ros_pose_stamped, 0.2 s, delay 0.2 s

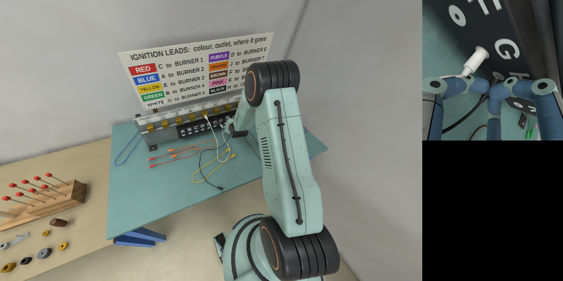R 606 -174 886, 75 -21 -62, 18 -84 51, 5, tips 0 -14 134, 4 2 127, -10 8 134. Base. Camera 40 181 1547, 57 -24 -78, -38 -92 0
pose: {position: {x: 0.6064, y: -0.1737, z: 0.8864}, orientation: {x: 0.880, y: 0.194, z: 0.383, w: 0.205}}
gripper: {position: 0.0045}
thumb: {thumb_x: 0.0000, thumb_y: -0.0138, thumb_z: 0.1338}
index: {index_x: 0.0036, index_y: 0.0019, index_z: 0.1271}
middle: {middle_x: -0.0098, middle_y: 0.0085, middle_z: 0.1340}
base: {forward: 0.0000, left: 0.0000, turn_left: 0.000}

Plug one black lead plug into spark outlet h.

pose: {position: {x: 0.6081, y: -0.1738, z: 0.8873}, orientation: {x: 0.878, y: 0.192, z: 0.387, w: 0.205}}
gripper: {position: 0.0171}
thumb: {thumb_x: 0.0000, thumb_y: -0.0173, thumb_z: 0.1326}
index: {index_x: 0.0153, index_y: 0.0084, index_z: 0.1329}
middle: {middle_x: -0.0153, middle_y: 0.0085, middle_z: 0.1328}
base: {forward: 0.0001, left: 0.0000, turn_left: 0.000}
